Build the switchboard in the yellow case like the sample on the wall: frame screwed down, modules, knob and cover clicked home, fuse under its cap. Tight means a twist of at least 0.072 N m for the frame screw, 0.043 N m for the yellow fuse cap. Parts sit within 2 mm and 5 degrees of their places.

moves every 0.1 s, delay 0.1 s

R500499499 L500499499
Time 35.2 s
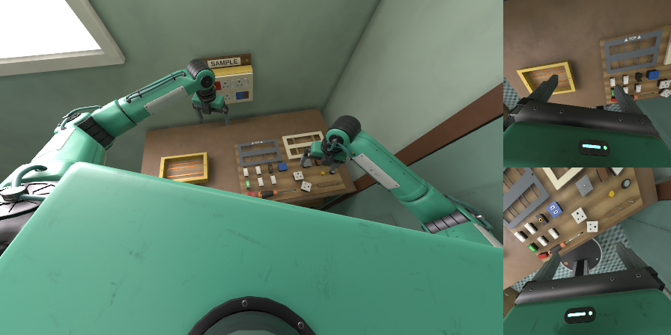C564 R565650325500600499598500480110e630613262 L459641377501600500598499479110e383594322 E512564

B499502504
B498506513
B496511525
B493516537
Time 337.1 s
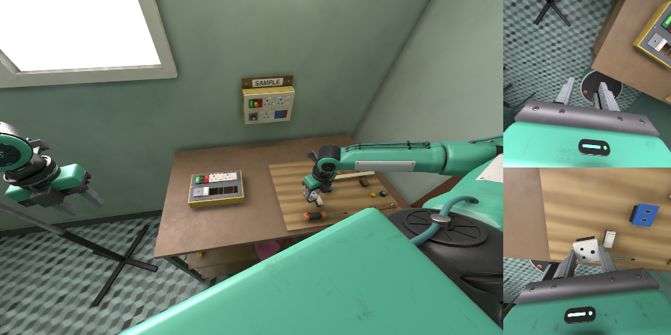C549 R556651345500600500587500550043e638565313 L391600303500600500592500540049e342556224 E476549

R446499505500481500500
R447498506500482500500
R447499505500482500500
R446499505501482500500
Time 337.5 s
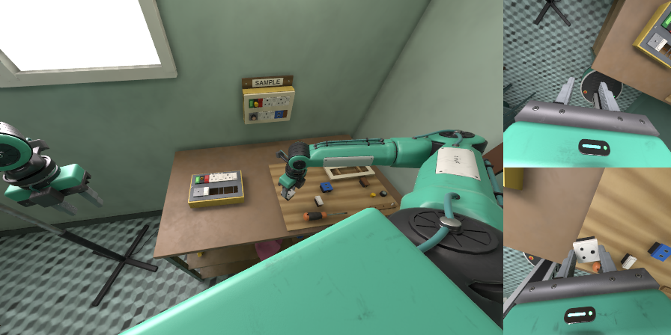C549 R535651347500600500571500570043e626573327 L391600303500600500592500540049e342556224 E476549

R446499505501482500500
R447499505500481501500e451513530
R447499505500481501500e448508528
R447498505500482500500e447510524
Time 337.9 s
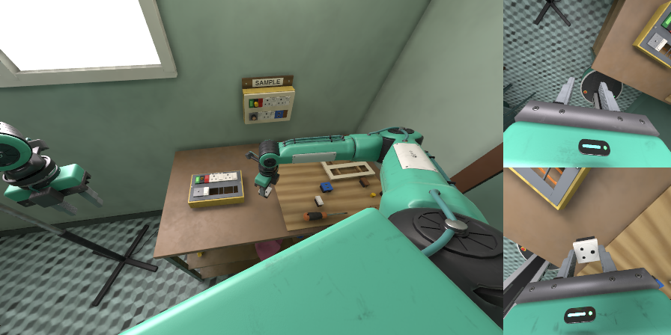C549 R511651350500600500548500588043e606581341 L391600303500600500592500540049e342556224 E476549

R447498505500482500500e447510520
R447499505501482501500e447506517
R447499505501482501500
R447499506500482500500
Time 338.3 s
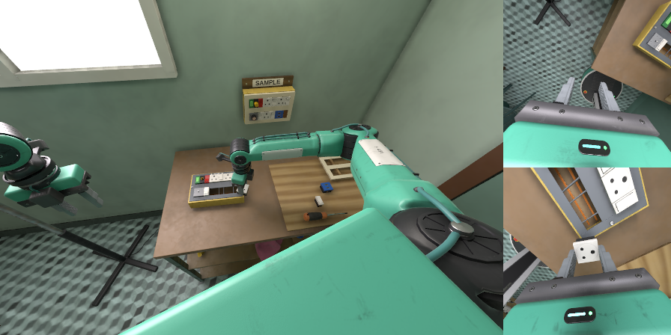C549 R484651353500600500518500598043e577585352 L391600302500600500592500540049e342556224 E476549

R447499506500482500500
R449500505501482501500
R454501504501484501500
R467504503500490501500
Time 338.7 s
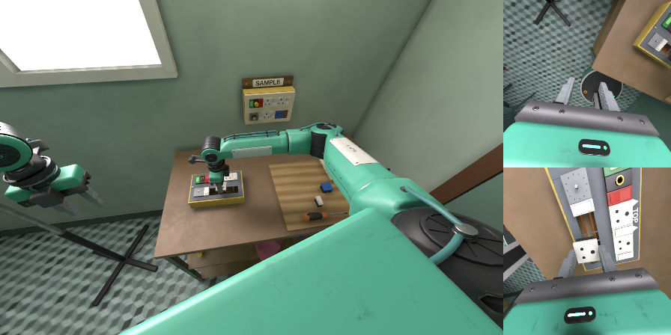C549 R462652355501600500491500600043e554586354 L392600302500600500592500540049e343556224 E476549

R481507502500496501500
R493506501
hold
R501499500
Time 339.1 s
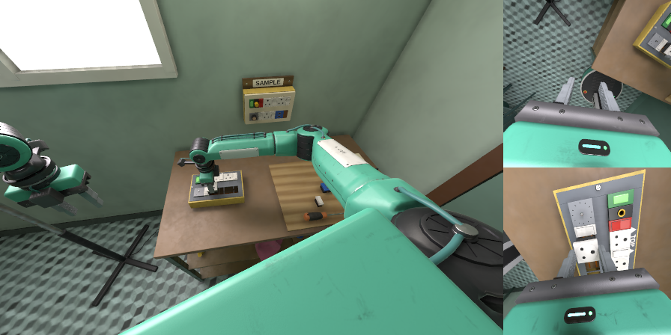C549 R456654356500600500488500599043e549588353 L392600302500600500592500540049e343556224 E476549

hold
hold
hold
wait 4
R502499500
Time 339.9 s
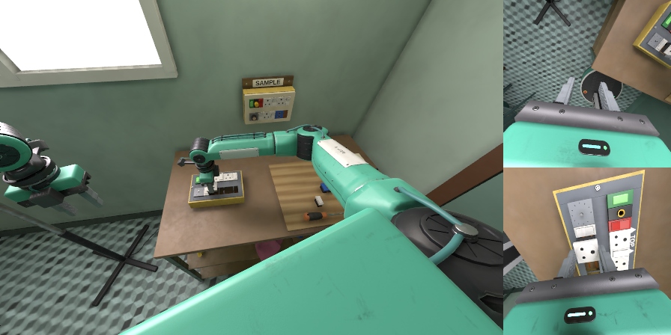C549 R456654356500600500488500599043e549588354 L392600302500600500592500540049e343556224 E476549

R503499500
hold
hold
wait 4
R501505500
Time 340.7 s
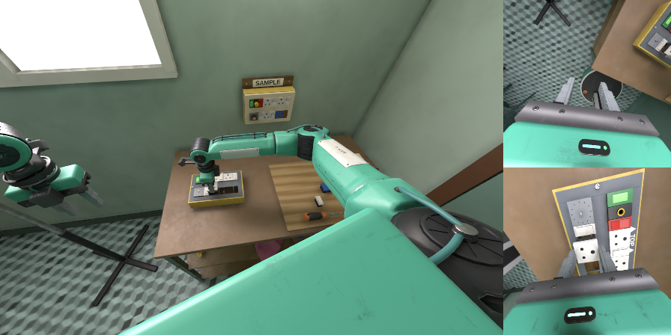C549 R456654356500600500488500599043e549588354 L392600302500600500592500540049e343556224 E476549

R501510500e496502499
R501513500
R500513500
R501514499
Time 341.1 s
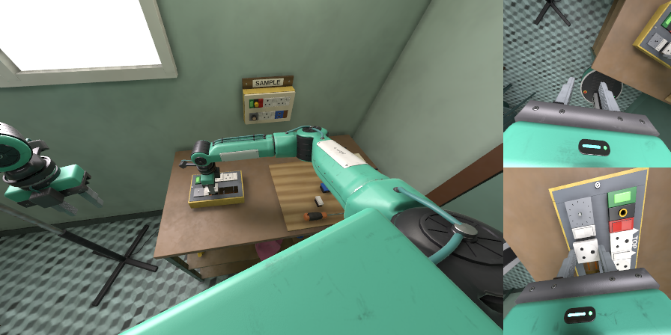C549 R456658356500600500488500599043e548589353 L392600302500600500592500540049e343556224 E476549

R501515499
R501514499
R501514499
R501514499
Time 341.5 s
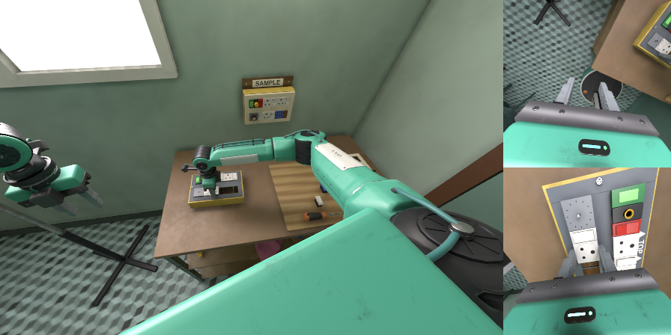C549 R456663357500600500488500599043e547592353 L391600303500600500592500540049e342556225 E476549

hold
R501514499
hold
R501513499
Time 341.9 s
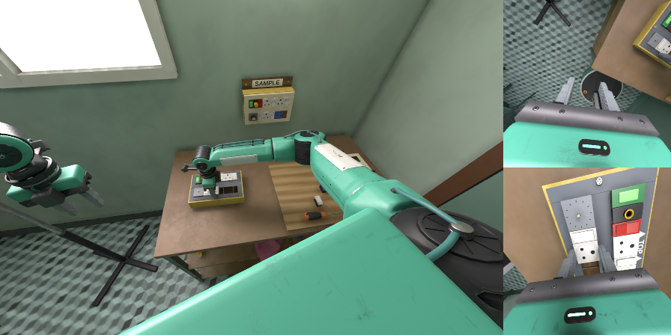C549 R456664357500600500488500599043e547592353 L391601303500600500592500540049e342557225 E476549

R501508499
R501502499500500499510
R501501499500500500508
hold
hold
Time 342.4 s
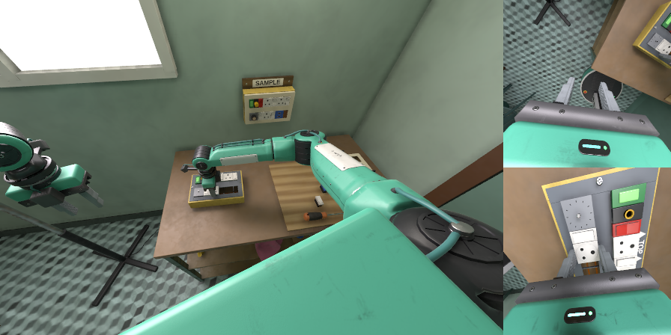C549 R456663356500600500488500599043e548591352 L391601303500600500592500540049e342556224 E476549

hold
R500500500500500500500
R501497500
R503489499
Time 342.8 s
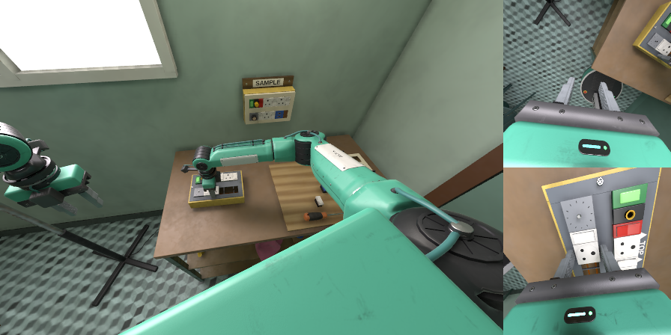C549 R456664356500600500488500599051e548592352 L391600302500600500592500540049e343556224 E476549

R508481499500500500509
R521477498
R536479497500499500500e534488505
R546487496e543489503
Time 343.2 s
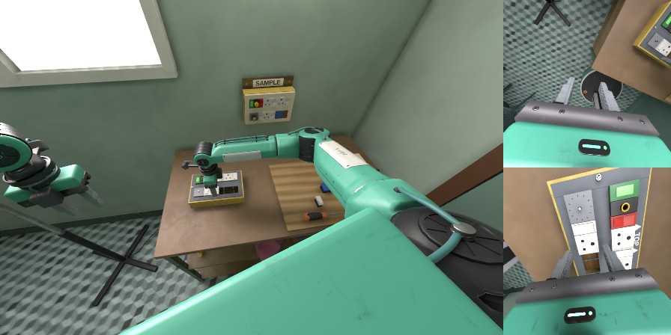C549 R463656356500600500487500599060e557587354 L392600302500600500592500540049e343556224 E476549

R552495496
R553499495
R553500495
R552500496
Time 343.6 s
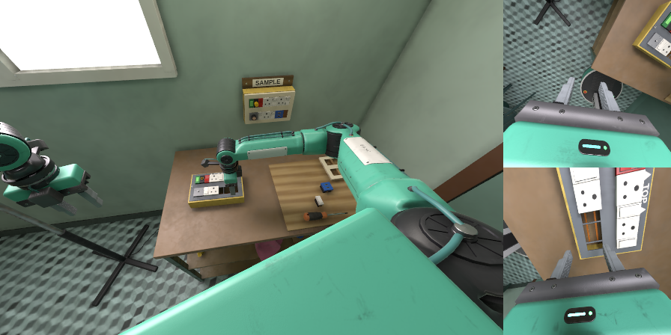C549 R484653354500600500487500599060e579584352 L391600302500600500592500540049e342556224 E476549

R552500496
R553500495e547489484
R553500495e546487482
R552500496500499500500e545487479
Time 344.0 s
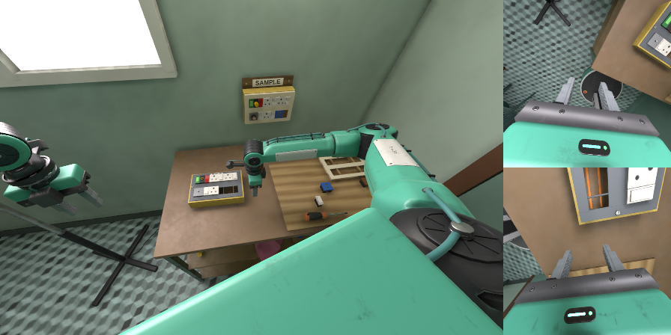C549 R508654352500600500487500599060e601580344 L391600302500600500592500540049e342556224 E476549

R552500495
R552499495
R552500495
R552500495
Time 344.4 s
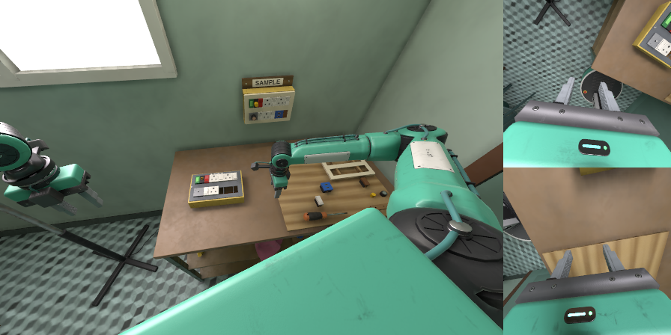C549 R528653351500600500486500599060e617575335 L391600303500600500592500540049e342556224 E476549

R551499496
R552499495
R552500495
R551500495
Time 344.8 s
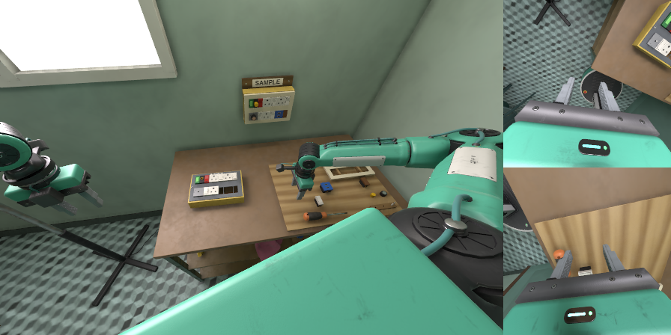C549 R551653349500600500486500599060e634567320 L391600303500600500592500540049e342556224 E476549

R550503495
R543513496500499500500
R534523497
R519524499
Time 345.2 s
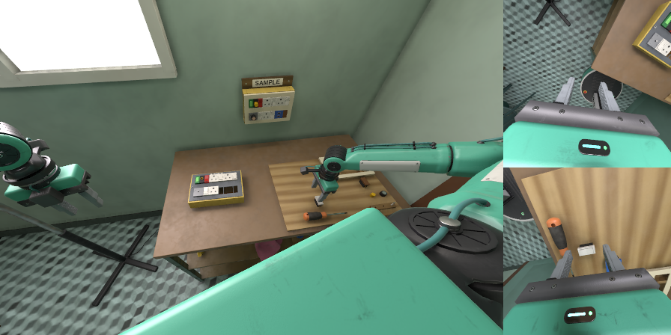C549 R574658348500600500485500599060e644559304 L391600303500600500592500540049e342556225 E476549

R507520499
R501510499
hold
R500499498
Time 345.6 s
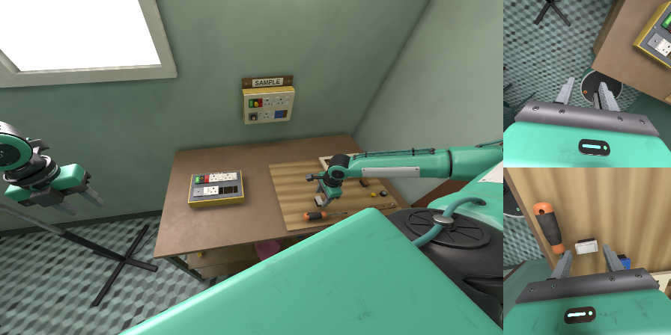C549 R577665348500600500485500599060e643560305 L391600303500600500592500540049e342556224 E476549

hold
hold
hold
R499499499
R498499499
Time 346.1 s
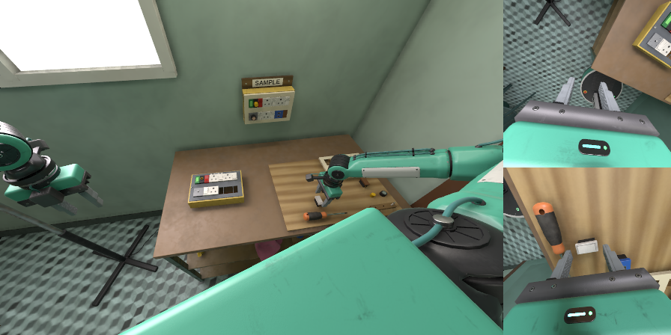C549 R578665347500600500485500599060e644560305 L391600303500600500592500540049e342556224 E476549

hold
hold
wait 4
R500503499
R501507499
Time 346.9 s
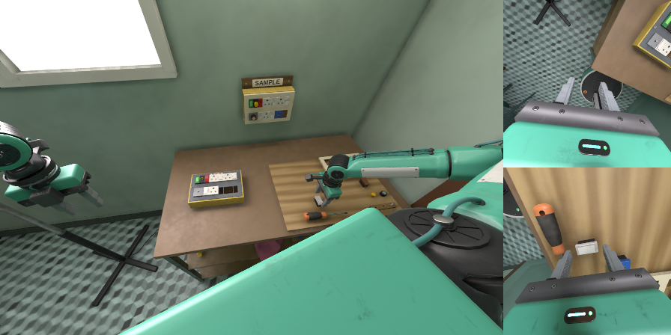C549 R577665348500600500485500599060e643560306 L391600303500600500592500540049e342556224 E476549

R500508499
R500506499
R500503499
hold
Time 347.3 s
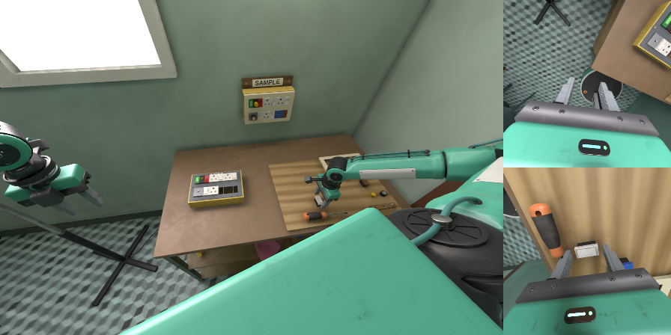C549 R577668347500600500485500599060e643561307 L391600303500600500592500540049e342556224 E476549

hold
R500499500500500500460
R500499500500500500460
R500499499500500500460
R500499499500500500460
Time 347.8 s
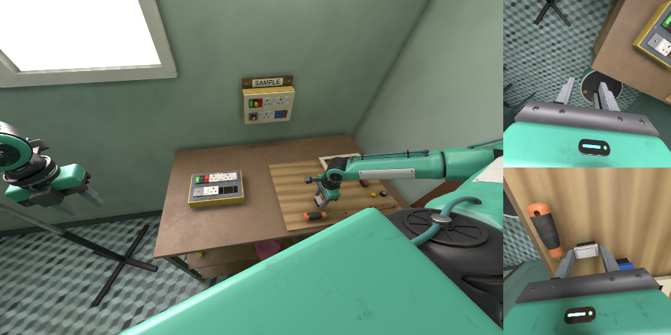C549 R577669348500600500485500599044e642561307 L391600303500600500592500540049e342556224 E476549

R500499499500500500490
R500499499500500500490
R500499499500500500490
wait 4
R500489499
R499477499
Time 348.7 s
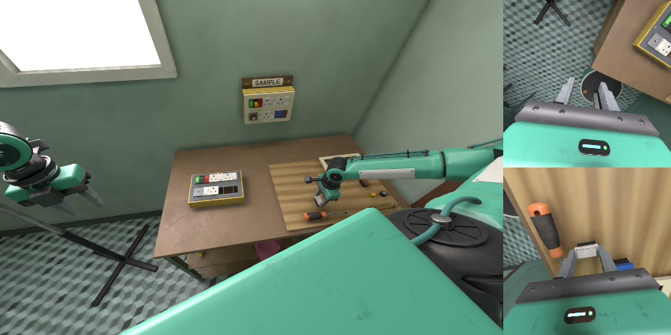C549 R577668348500600499485501599043e642561307 L391600303500600500592500540049e342556224 E476549

R493465499
R484459500
R469470502
R454484503500501500500
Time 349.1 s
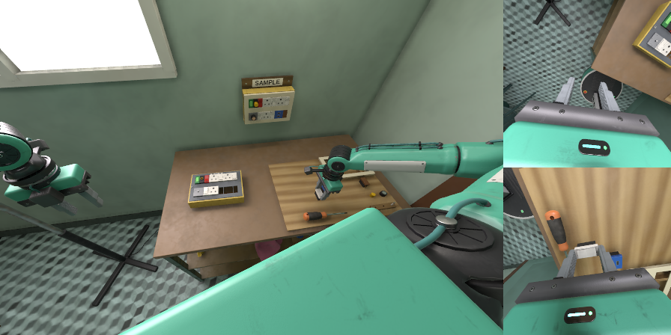C549 R572653348500600500485500599043e644558304 L391600303500600500592500540049e342556225 E476549

R447494504e474518541
R446498504e470519542
R447498505e466519541
R448499503e463522538
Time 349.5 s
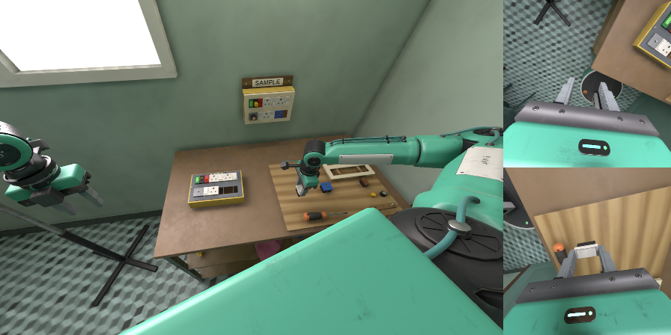C549 R549651350500600499486501599043e634565319 L391600303500600500592500540049e342556224 E476549

R447498504e459520537
R447500503e457518535
R446499504501501500500e454517533
R446499504e452516530
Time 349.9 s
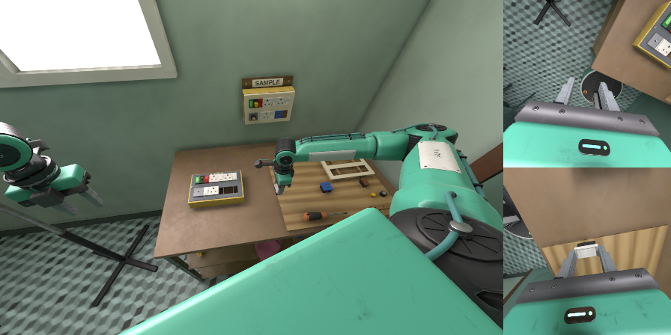C549 R522651352500600500486500599043e612576339 L391600303500600500592500540049e342556224 E476549

R447499504e451512527
R447498504
R447498504
R447499504
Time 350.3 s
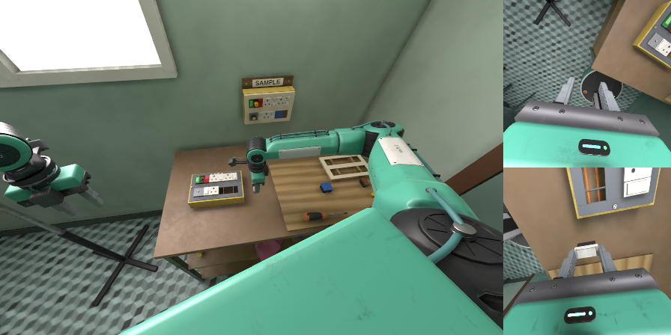C549 R501651354500600500487500599043e596580347 L391600303500600500592500540049e342556224 E476549

R448499504500501501500
R449499504
R450500503e449504508
R454501503e453503505
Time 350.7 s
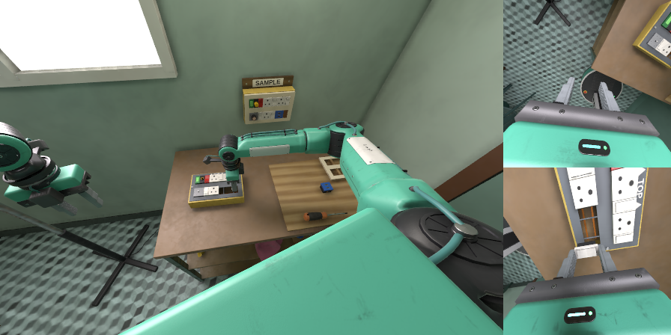C549 R475651357500600499488501599043e567584354 L391600302500600500592500540049e342556224 E476549

R467505502e464504502
R481508501
R493505500
R500501500
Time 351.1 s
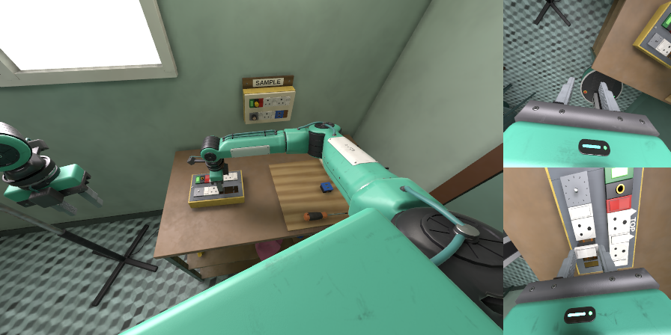C549 R465654357500600500488500599043e558585354 L392600302500600500592500540049e343556224 E476549

hold
hold
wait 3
R502499499
hold
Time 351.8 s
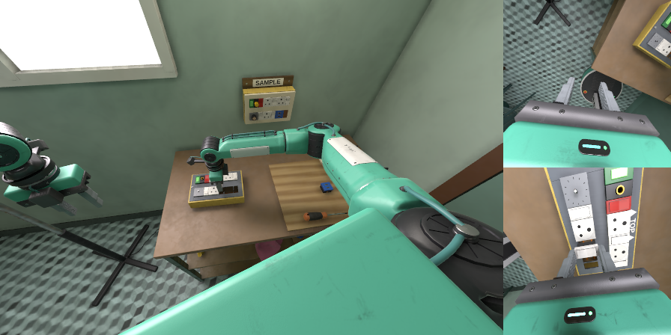C549 R465654358500600500488500599043e557586354 L391600302500600500592500540049e342556224 E476549

hold
hold
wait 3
R502505499
R502511499
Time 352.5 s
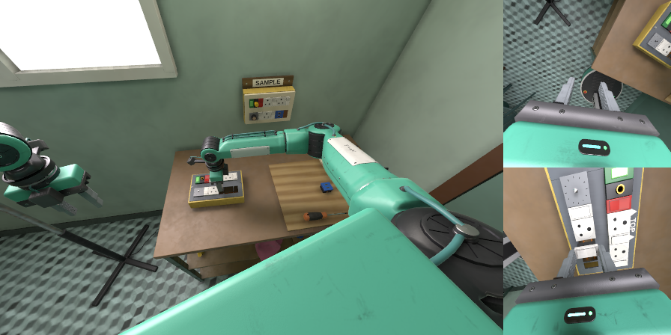C549 R465655357500600500488500599043e557586354 L392600302500600500592500540049e342556224 E476549

R501513500500501500500
R501513500
R501514500
R502516500
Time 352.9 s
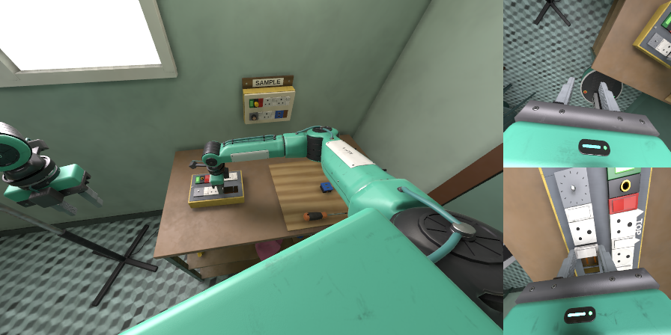C549 R465661358500600500488500599043e557589353 L392600302500600500592500540049e342556224 E476549

R502517499
R502518499
R502514500
hold
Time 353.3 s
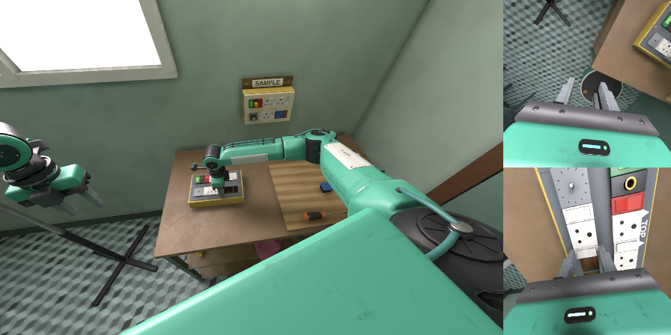C549 R464664359500600500488500599043e556591354 L391600303500600500592500540049e342556225 E476549

hold
hold
R502508500
R502502500500500499510
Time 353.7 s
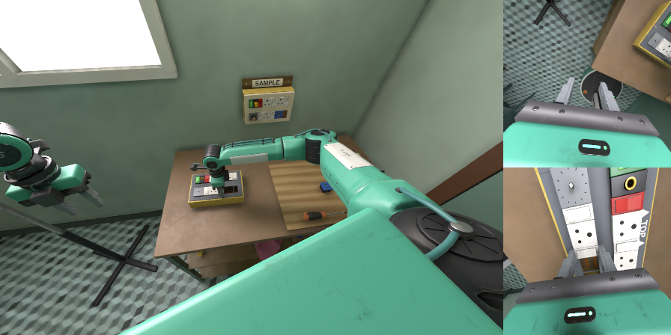C549 R465663358500600500488500599043e556591354 L391600303500600500592500540049e342556225 E476549

R502501499500500500508
hold
hold
R502498499
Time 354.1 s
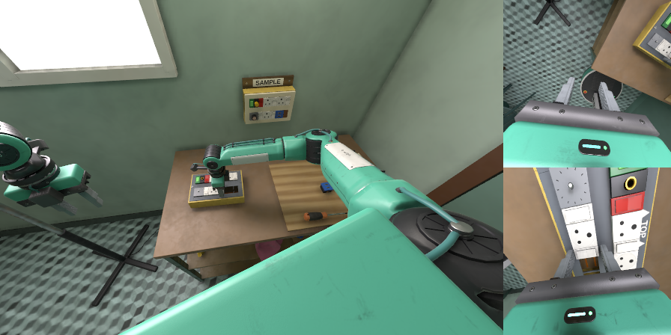C549 R465664357500600500488500599051e557591353 L391600302500600500592500540049e342556224 E476549

R503490500
R507480500500500500509
R522476501
R537478502500499500500e535485502
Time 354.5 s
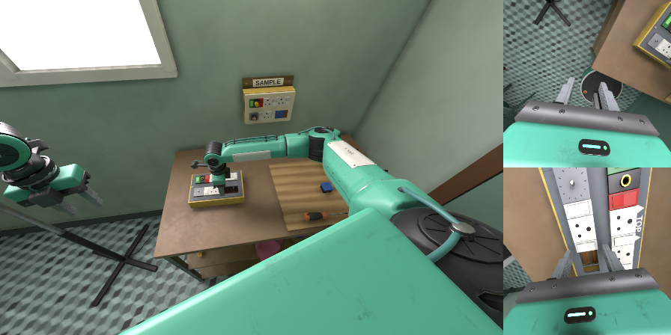C549 R470657358500600500488500599060e562588353 L392600302500600500592500540049e343556224 E476549

R548487503e543486499
R553495503
R554499503
R554500503
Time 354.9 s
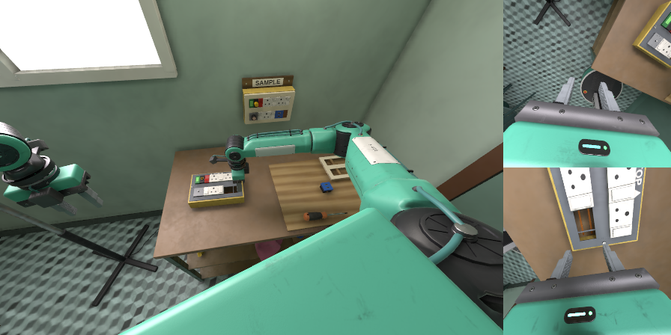C549 R489653359500600500488500599060e577583352 L391600302500600500592500540049e342556224 E476549

R554500503
R554500503
R554500503500499499500e543487481
R554499503e542485479
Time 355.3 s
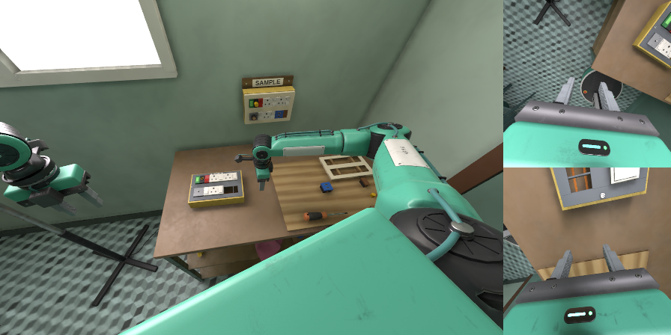C549 R512654361500600500487500599060e599580345 L391600302500600500592500540049e342556224 E476549

R554499503e541486476
R554500503e539487474
R553499503e536486473
R553499503e533486472
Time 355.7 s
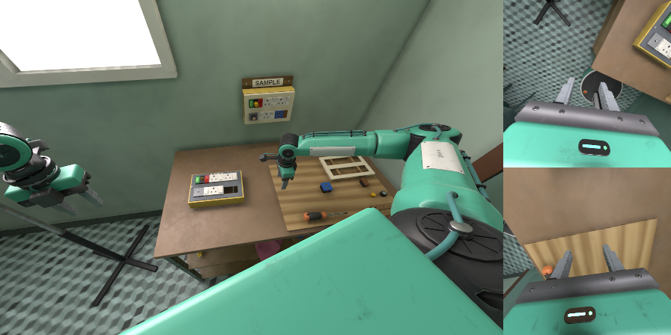C549 R536654363500600500487500599060e618573334 L391600303500600500592500540049e342556224 E476549

R554500503500499500500e531484471
R553500503
R553499503
R553499503
